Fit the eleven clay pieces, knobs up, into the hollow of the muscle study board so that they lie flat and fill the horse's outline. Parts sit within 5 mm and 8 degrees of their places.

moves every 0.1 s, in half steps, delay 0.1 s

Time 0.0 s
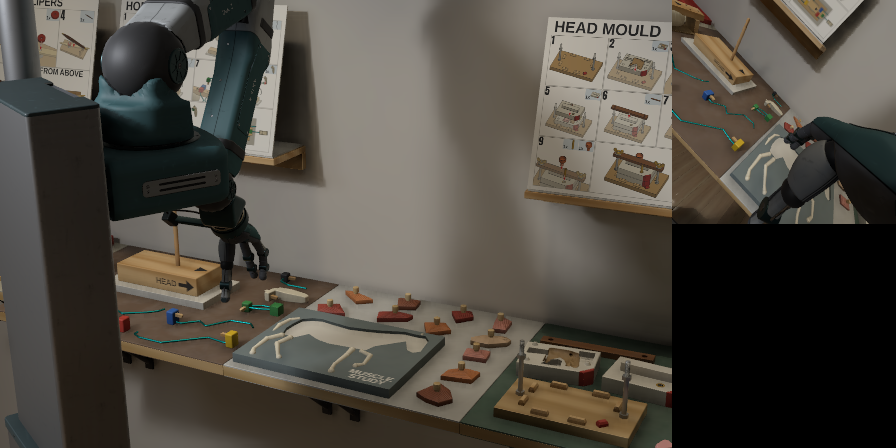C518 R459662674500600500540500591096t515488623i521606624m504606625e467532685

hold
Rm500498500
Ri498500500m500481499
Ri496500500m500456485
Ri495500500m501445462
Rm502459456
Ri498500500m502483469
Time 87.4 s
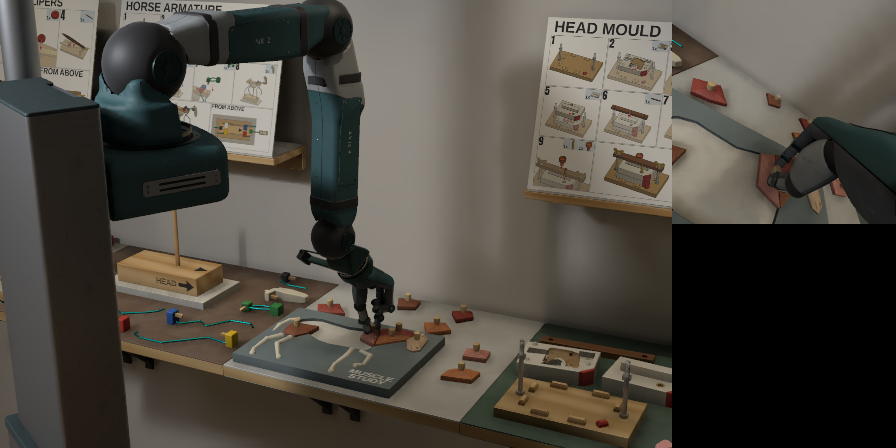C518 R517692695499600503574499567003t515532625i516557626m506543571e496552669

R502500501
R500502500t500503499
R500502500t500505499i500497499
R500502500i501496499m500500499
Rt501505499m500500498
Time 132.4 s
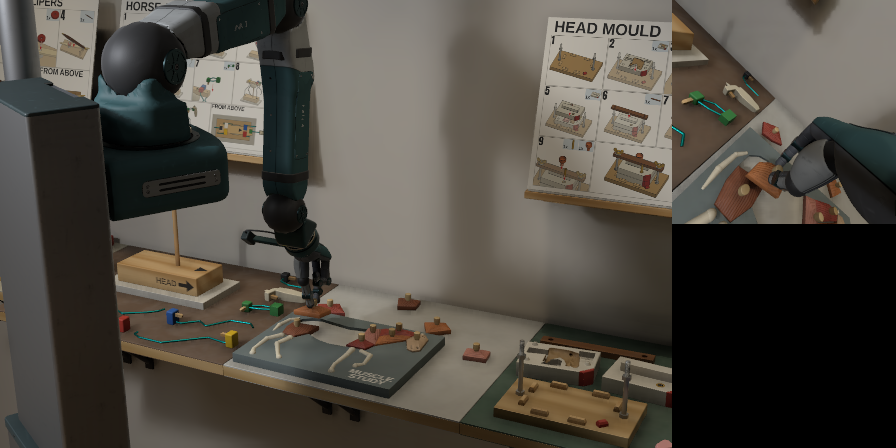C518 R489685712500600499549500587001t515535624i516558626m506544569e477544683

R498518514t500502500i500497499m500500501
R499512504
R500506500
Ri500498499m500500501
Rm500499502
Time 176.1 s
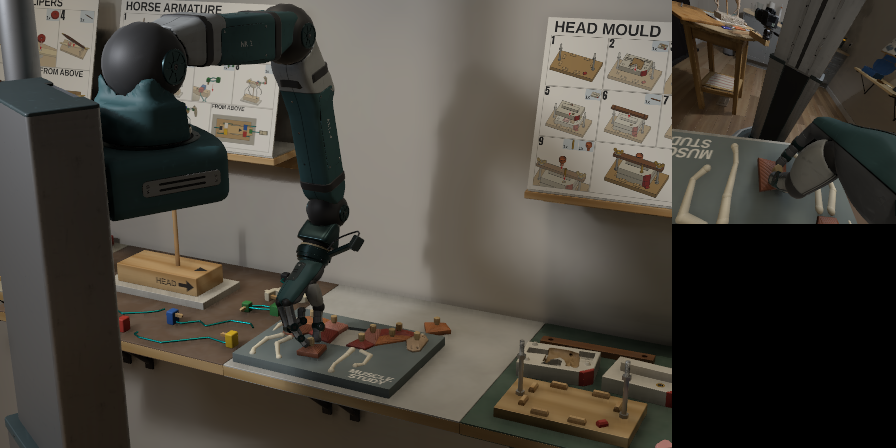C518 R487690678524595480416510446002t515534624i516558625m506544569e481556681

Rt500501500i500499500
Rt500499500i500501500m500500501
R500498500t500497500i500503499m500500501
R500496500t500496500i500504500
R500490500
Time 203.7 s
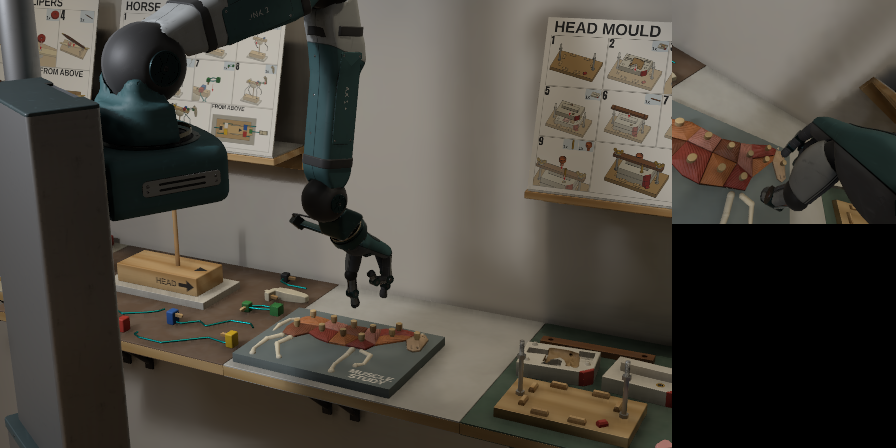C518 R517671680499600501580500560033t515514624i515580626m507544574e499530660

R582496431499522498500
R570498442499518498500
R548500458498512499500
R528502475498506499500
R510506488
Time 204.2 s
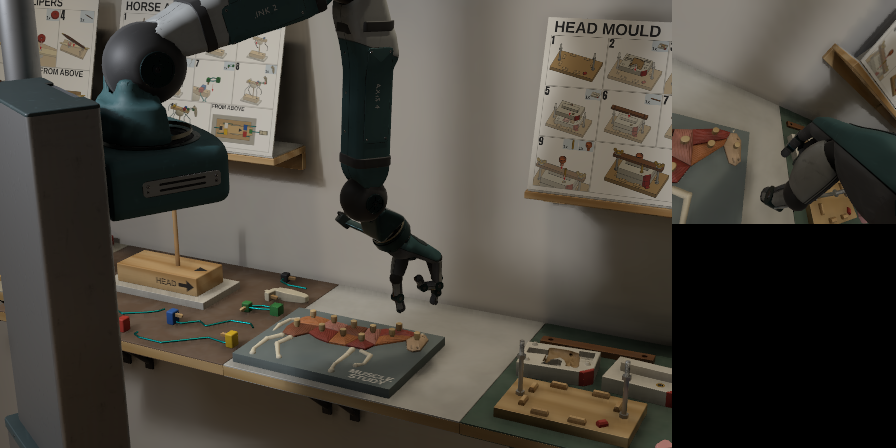C518 R536669665500600500590500545033t515514624i515580626m507544574e507528646

R504508495
R501506498
hold
R500502500
hold
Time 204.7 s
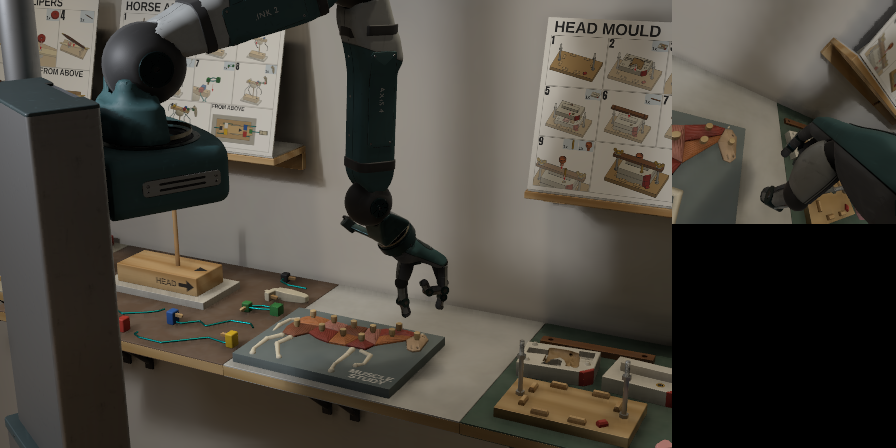C518 R537670664500600500590500544033t515514624i515580626m507544574e508529645

hold
hold
hold
hold
hold
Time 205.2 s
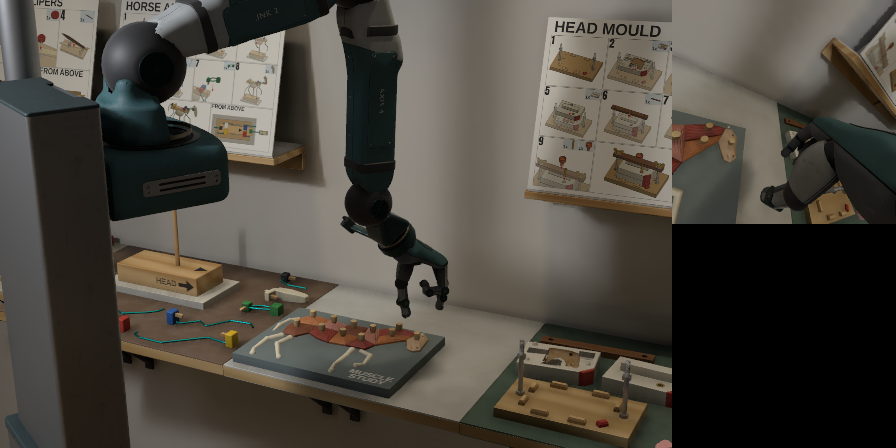C518 R537670664500600500590500544033t515514624i515580626m507544574e508529645

hold
hold
hold
hold
hold
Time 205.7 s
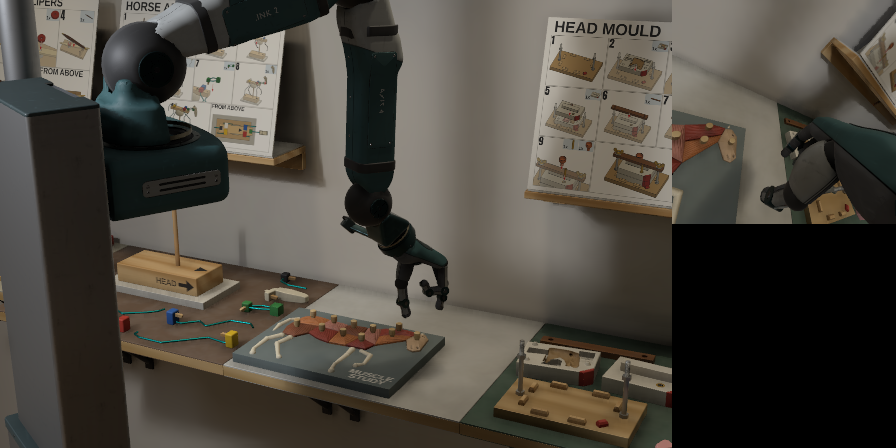C518 R537670664500600500590500544033t515514624i515580626m507544574e508529645

done
